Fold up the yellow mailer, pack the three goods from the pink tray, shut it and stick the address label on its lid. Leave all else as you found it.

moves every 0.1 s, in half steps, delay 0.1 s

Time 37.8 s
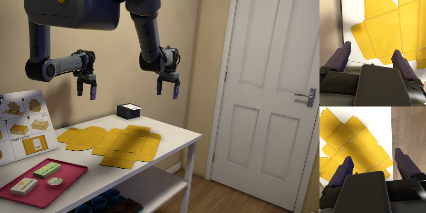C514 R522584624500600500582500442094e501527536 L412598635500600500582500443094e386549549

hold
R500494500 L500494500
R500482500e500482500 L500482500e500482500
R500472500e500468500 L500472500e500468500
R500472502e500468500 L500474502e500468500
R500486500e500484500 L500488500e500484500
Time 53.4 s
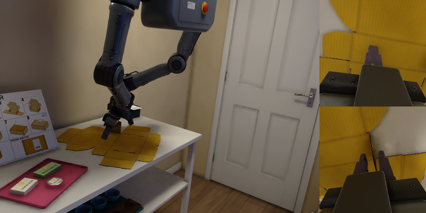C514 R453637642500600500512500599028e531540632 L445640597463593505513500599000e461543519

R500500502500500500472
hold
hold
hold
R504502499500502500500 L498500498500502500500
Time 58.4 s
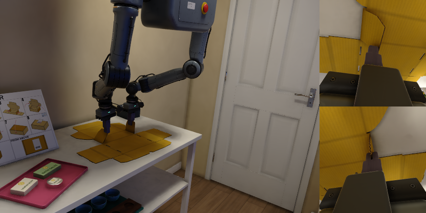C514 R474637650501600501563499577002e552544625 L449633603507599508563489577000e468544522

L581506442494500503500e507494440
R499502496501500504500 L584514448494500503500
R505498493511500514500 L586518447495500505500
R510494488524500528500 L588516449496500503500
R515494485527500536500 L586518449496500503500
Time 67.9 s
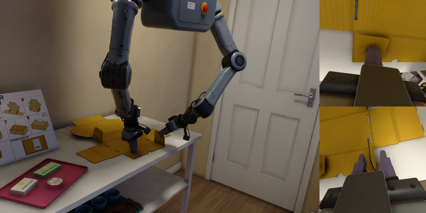C514 R519635612443567547563500577027e597531608 L486647576513598516562479576000e472539495

R484554511500500500472
R488538510
R497516505
hold
hold
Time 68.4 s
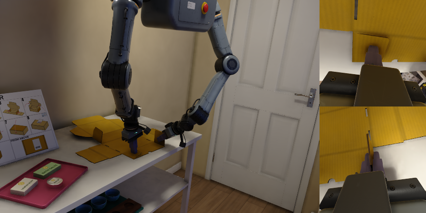C514 R517642614442566548563500577006e590534606 L486647576513598516562479576000e472539495

L500484500496502503500
L498450498491504508500
L503438504490514510500
L510456510490526510540
L517476523490540512540
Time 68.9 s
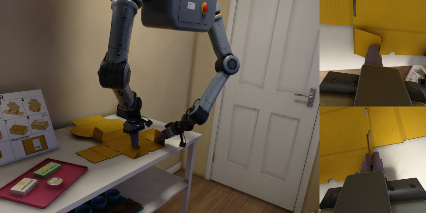C514 R517642614442566548563500577006e591535606 L487636577508599508571489570000e469539494

L524488530490554514540
L522496528492560512540
L514504518495564507540
L510508510496566503540e468504545
L507512507498566502540
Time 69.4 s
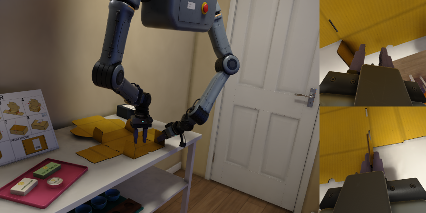C514 R517642614442566547563500577006e591535606 L492636583501600501597499525041e463541506

L505514507500566500540
L505514505500566500532
L503514506500566500500
L503518504498566500500
L503528504498558498500
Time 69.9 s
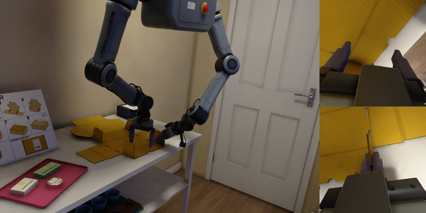C514 R517642614442566547563500577006e591535606 L494640585500600500592500462094e454541517

L503540504500544498500
L500540500500526500500
L500530500500510500500
R497504505489500486500 L500516500
R493498507474500468500 L500508500
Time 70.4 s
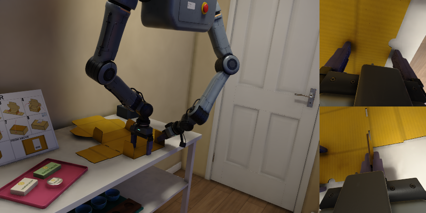C514 R517642614443567547563500577006e591535606 L494648586500600500578500437094e452541527

R490494510466500458500e530490562
R486492513463500456500
R482494514463500456500
R480494514463500456500
R480496514464500458500
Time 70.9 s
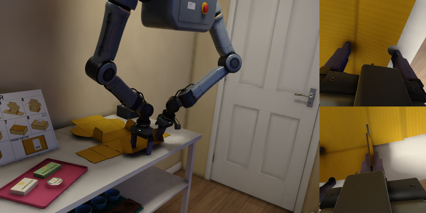C514 R514639616476595520563500578006e596533618 L494648586499600501578502437094e452541527

R479500516466500458500 L500506498
R479502516466500458500
R481504518466502458500
R483508517468502457500
R485512515468502459500
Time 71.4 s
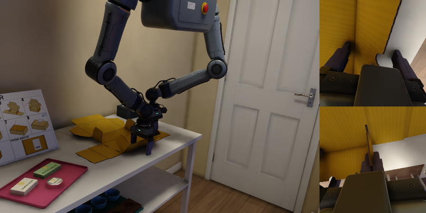C514 R510637620518597486563500578006e580539609 L494648586499600501578501437094e452541527

R485514515468502459500
R486516513468500459500
R491514508478500472500
R498512500492500491500
hold
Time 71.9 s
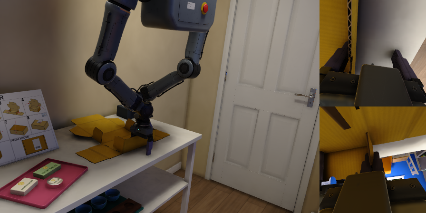C514 R506638623549578461563500578006e545543612 L494648586499600500578501437094e452541527

hold
R504508497502502502500 L493484503
L480464514498498498460
L466458525500498498460
L460464528500500498460
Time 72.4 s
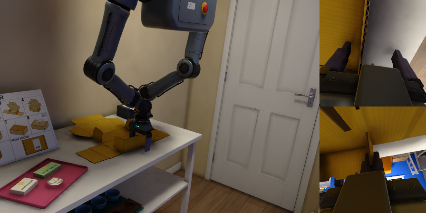C514 R506638623549578461563500578006e545543612 L491643588499600500578500438094e451541526

L473478519
L491494506498500500460
L502502498500500500460
L502500498500498500460
L500500498500500500460
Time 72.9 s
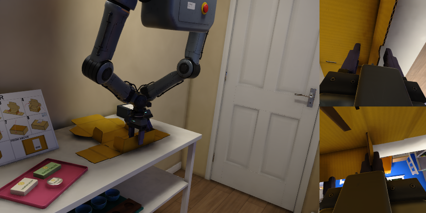C514 R506638623549578461563500578006e545543612 L487639592500600500578500438054e449540526

L500500500500500500460
L498500498500500500460
L500500498500500500470
hold
hold
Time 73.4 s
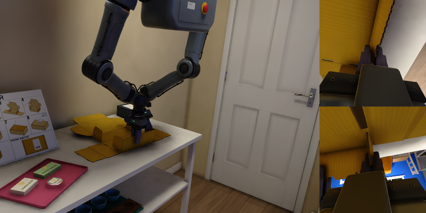C514 R505638623549578461563500578006e545543612 L487639592500600500578500437014e449540526

hold
hold
R504508499
R504506499503500504520 L498502500
L498508500
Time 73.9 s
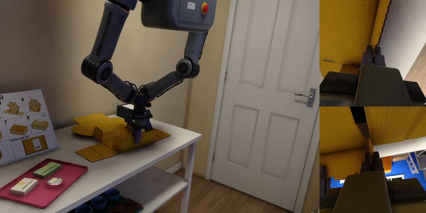C514 R505638623549577460563500578006e544543613 L487639591499600501577501436008e449540526

R500500502505500505522 L498514500
R483470516511500514500
R464434533517496523538
R459430540518484529500
R460444538515470534531
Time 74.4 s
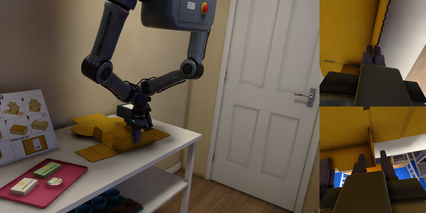C514 R499628628539587470558502581044e551543608 L486639592500600500577501436007e449540526

R464462535509458537500
R469478530507448535522
R473488528506444531500
R472494526504444530509
R470498526503442526500
